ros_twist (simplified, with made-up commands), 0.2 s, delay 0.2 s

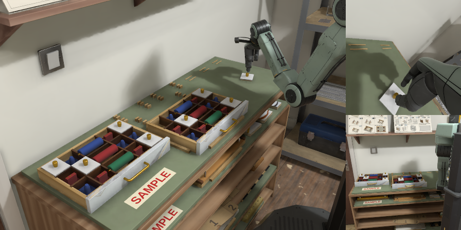R 398 -459 80, 0 0 -100, 12 -99 0, 13, tips 19 33 149, 21 78 150, 8 52 89, -13 49 79. Base. Camera 392 1222 777, 20 -84 -51, -97 -23 -1

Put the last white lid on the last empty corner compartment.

twist: {linear: {x: -0.004, y: 0.008, z: -0.054}, angular: {x: 0.00, y: 0.00, z: 0.00}}
gripper: {position: 0.013}
thumb: {thumb_x: 0.000, thumb_y: 0.000, thumb_z: 0.000}
index: {index_x: 0.000, index_y: 0.000, index_z: 0.000}
middle: {middle_x: 0.000, middle_y: 0.000, middle_z: 0.000}
ring: {ring_x: 0.000, ring_y: 0.000, ring_z: 0.000}
cmd_vel: {linear: {x: 0.000, y: 0.000}, angular: {z: 0.00}}
